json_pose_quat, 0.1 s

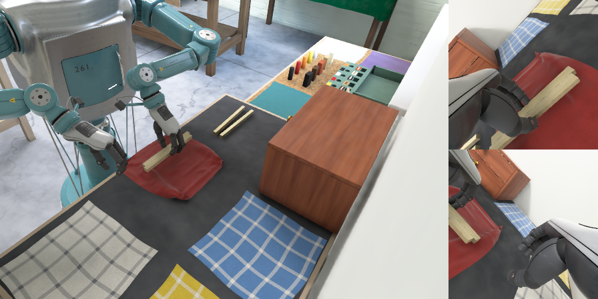R 535 -183 102, 25 8 -96, 91 33 26, 36, tips 15 21 125, 21 73 125, 4 72 126. L 522 6 44, 0 0 -100, -99 -12 0, 23, tips 15 -27 124, 22 -65 125, 4 -65 126. Base. Camera 1104 -426 687, -48 57 -67, 73 68 6
{"right": {"position": [0.535, -0.183, 0.102], "rotation": [0.079, 0.570, 0.811, 0.107], "gripper": 0.036, "thumb": [0.015, 0.021, 0.125], "index": [0.021, 0.073, 0.125], "middle": [0.004, 0.072, 0.126]}, "left": {"position": [0.522, 0.006, 0.044], "rotation": [0.001, -0.749, 0.662, 0.001], "gripper": 0.023, "thumb": [0.015, -0.027, 0.124], "index": [0.022, -0.065, 0.125], "middle": [0.004, -0.065, 0.126]}, "base": [0.000, 0.000, 0.000]}

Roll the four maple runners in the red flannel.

{"right": {"position": [0.535, -0.182, 0.102], "thumb": [0.015, 0.021, 0.124], "middle": [0.004, 0.072, 0.125]}, "left": {"position": [0.521, 0.000, 0.031], "rotation": [0.000, -0.749, 0.662, 0.001], "gripper": 0.008, "thumb": [0.016, -0.043, 0.120], "index": [0.021, -0.055, 0.122], "middle": [0.004, -0.058, 0.123]}}
